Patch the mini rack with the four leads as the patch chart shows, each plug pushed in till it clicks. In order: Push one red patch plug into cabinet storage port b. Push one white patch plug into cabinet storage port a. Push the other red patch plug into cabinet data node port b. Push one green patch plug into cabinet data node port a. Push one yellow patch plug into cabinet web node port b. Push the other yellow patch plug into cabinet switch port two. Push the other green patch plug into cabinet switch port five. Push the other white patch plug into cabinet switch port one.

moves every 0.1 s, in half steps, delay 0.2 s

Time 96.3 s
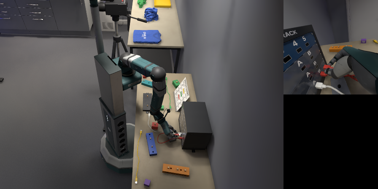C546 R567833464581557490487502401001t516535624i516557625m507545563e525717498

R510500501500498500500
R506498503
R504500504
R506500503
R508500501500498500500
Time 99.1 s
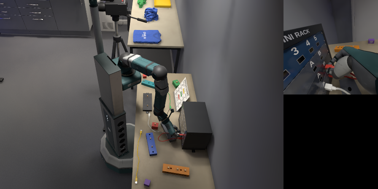C546 R574832464582557494492501400000t512540622i515561626m507545563e528716501

R498502496500502500500t500499500i500501500
R498502498t500498500i500504500
R498500500t500497499i500506500
R488492499500502498500t502490500i500508499m500501503
R478482500500504498500t503488501i500505499m500499504
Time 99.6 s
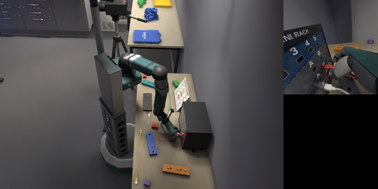C546 R574832464582557493491501400004t512536622i515564626m507545563e527716501

R470472503500504500500t503491502i500502500m500499509
R465468505500504500500t502497501
R467468505498504500500t501500501i500499500m499500506
R472474503500504500500
R480480502m500500502
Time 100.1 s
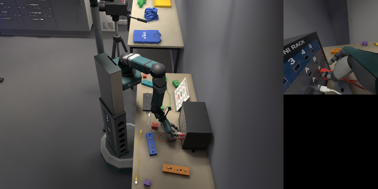C546 R566825464582557490487501401016t515525624i515569626m507544572e523709500

R486486501500502500500
R492494501m500500501
hold
hold
R504484522494496495500
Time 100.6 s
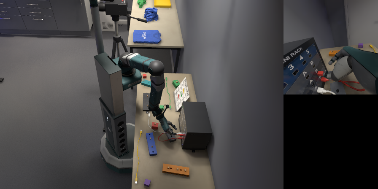C546 R562822464581557488485501401015t515526624i516568625m506543574e521706500

R506468547489492491500
R507456571483488486500
R510448585481484484500
R514444592480482482500
R513444594480482482500
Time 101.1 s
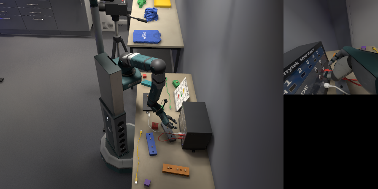C546 R564813478587549489493491401015t515526624i516568625m506543574e526704504

R513448596482480482500
R515450596484478482500
R519454596486476483500
R525460599485474485500
R533468599487472489500
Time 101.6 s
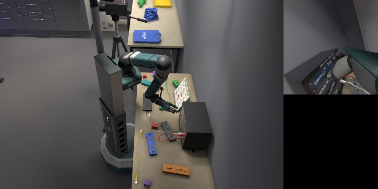C546 R568797505594533501510474404015t515526624i516568625m506543574e535705515

R539478600490472495500
R543488600494470499500
R545496601496470504500
R541504602495470508500
R535508604495470512500
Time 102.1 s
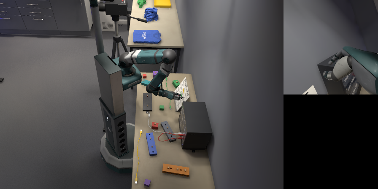C546 R577793529592532521532467411015t515526624i516568625m506543574e544704533

R526510605495470516500
R522514607494470518500
R516520606494470520500
R510522605494470524500
R504524605494470524500
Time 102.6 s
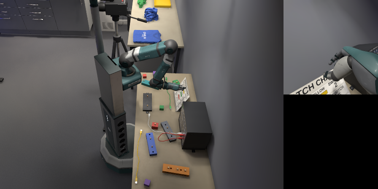C546 R584797558578546543559469425015t515526624i516568625m506543574e547699553

R498526604492470523500
R492528604490470525500
R488528605490470525500
R482528603490470523500
R476530602488470523500
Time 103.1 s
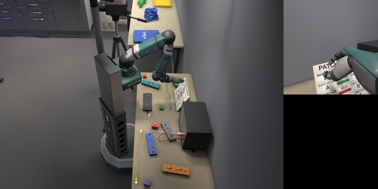C546 R582805586552565556582480447015t515526624i516568625m506543574e543692571

R471534600486468525500
R467536597484468525500
R463540595484470523500
R461546591486470521500
R462558583486472519500
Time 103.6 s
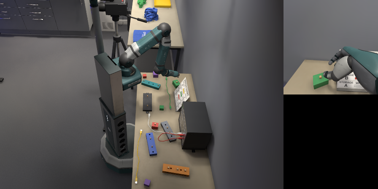C546 R573815612520580557596494474015t515526624i516568625m506543574e536689587

R465566573487476515500
R473568558491480511500
R480564542495486508500
R490554525498492504500
R495538514
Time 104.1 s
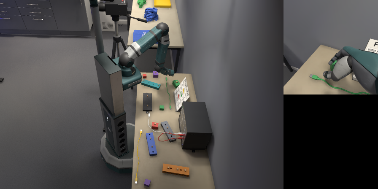C546 R564833629499587550600505494015t515526624i516568625m506543574e536699601

R497520506500498500500
R500506502
hold
hold
hold
hold
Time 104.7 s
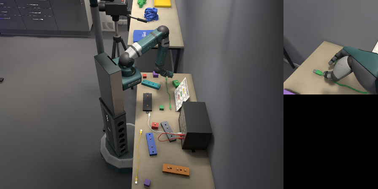C546 R564838631497587549600505496015t515526624i516568625m506543574e538705604

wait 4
R502500500
hold
hold
hold
R499506506500498500500
R497516514
R496526518500496500500
R498530522500496500500
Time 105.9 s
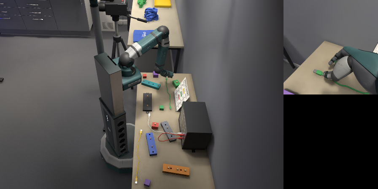C546 R564841632497587549600505498015t515526624i516568625m506543574e538706605

R498534520500496500500
R498534518500496500500
R499530514
R499524510500498500500
R499516506
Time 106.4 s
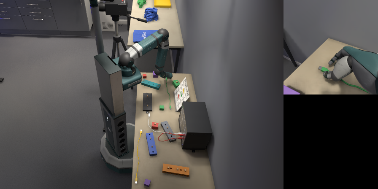C546 R563849637495587549600506501015t515526624i516568625m506543574e539715609

R500510502
hold
R500502500
hold
hold
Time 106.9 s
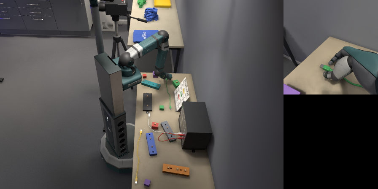C546 R563851638495587549600505501015t515526624i516568625m506543574e539717610

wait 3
Rt500504500i500496500
hold
Rt500504500i500496500
Rt500504500i500496500
Rt500504500i500496500
Ri500496500
Rt500504500i500495500
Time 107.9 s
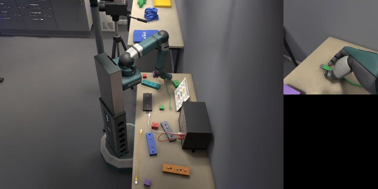C546 R563851638495587549600505501008t515531624i516563625m506543574e539717610

Rt500504500i500495500
Rt499500500i500499500
Rt500503499i501496499m500500499
Rt500507497i501492497m500500497
Rt501511496i501490496
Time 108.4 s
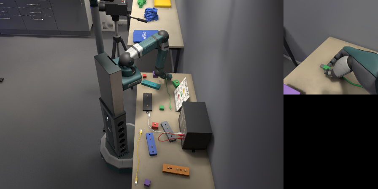C546 R563851638495587549600505501004t515533625i516560626m506544574e539717610

R498500500506504499500t501510497m500500497
R498502498514512499500t501511497m500500497
R498504496526520498500i502490497m500500497
R496504496537524495500t501510497m500500497
R497506494543526494500
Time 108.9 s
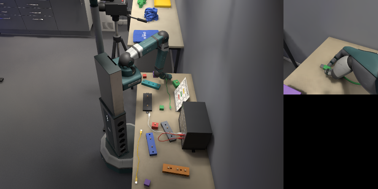C546 R563851638500581558600505494002t515534624i516559625m506544569e540721610

R497506494545524494500m500500497
R497506494541520492500
R496506496535514491500
R498506498525510494500m500500497
R500504498512504497500
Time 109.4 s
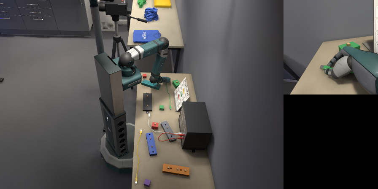C546 R563852637516557581597505477002t515535624i516559625m506544566e541738611

hold
R500500500m500501499
hold
Rt503517494i503482493
Rt504527489i505473487m500500501
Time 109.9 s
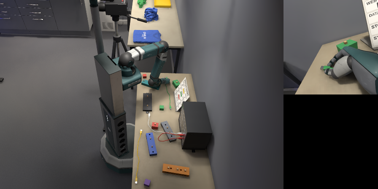C546 R563852637519550584597505475002t515535624i516559625m506545563e541741611

Rt505530487i505470485
Rm500500499
R500486496m500500499
R497460492500502500500
R497428490t505530486
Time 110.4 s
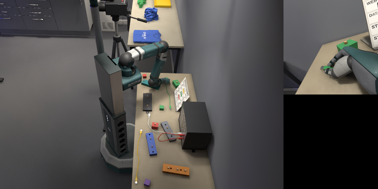C546 R562851637519550584597505475001t515536624i516558625m506545563e541740611

R497404492498500500500
R496392498496498502500
R497388506496496502500
R499388512496496502500
R501388514494496501500
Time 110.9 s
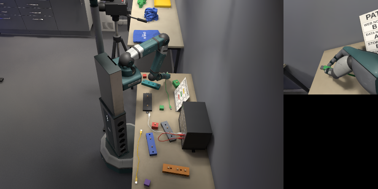C546 R562826636519552583597505475001t515536624i516558625m506545563e538713608

R503388512494496501500
R505388513494496501500
R507388511
R507388509496498502500
R507388507494498501500
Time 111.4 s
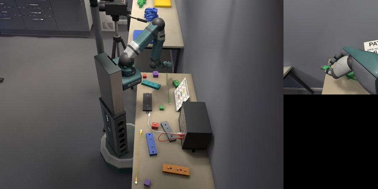C546 R563796638515557581597505478001t515536624i516558625m506545563e521679597

R508386505494498499500
R508386503496498500500
R508386503496498502500
R508394503496498502500
R506408503496498500500
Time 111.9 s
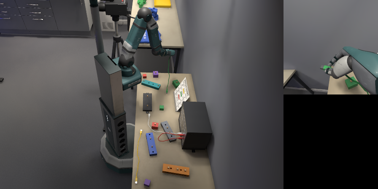C546 R564769639514560579598505479001t516536624i516558625m506545563e494658577

R506428503
R506446503498500500500
R504466500
hold
R500498500
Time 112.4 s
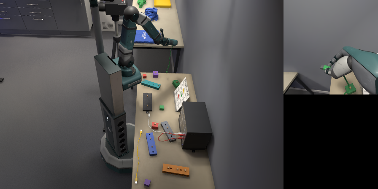C546 R566748640513562577598504480001t516536624i516558625m506545563e480654567

hold
hold
hold
hold
hold
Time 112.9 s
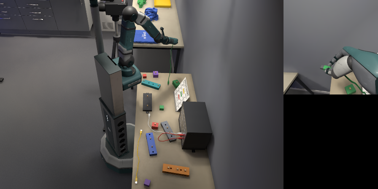C546 R566747640513562577598504480001t516536624i516558625m506545563e480654567

hold
hold
hold
hold
hold
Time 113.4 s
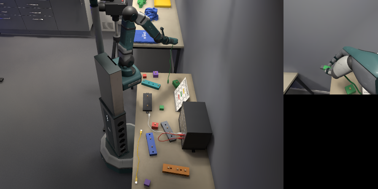C546 R566747640513562577598504480001t516536624i516558625m506545563e480654567

R510498477498506504500
R523498452495512506500
R533496429495520508500
R538496413497524512500
R537494405497526512500
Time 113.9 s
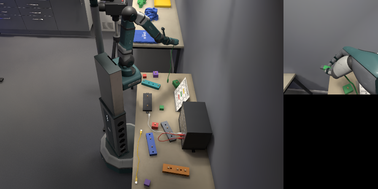C546 R570747631517565574596508472001t516536624i516558625m506545563e478653565

R533494401495526512500
R528496396495528514500
R524496394497528514500
R520496393497528512500
R516496393497528512500
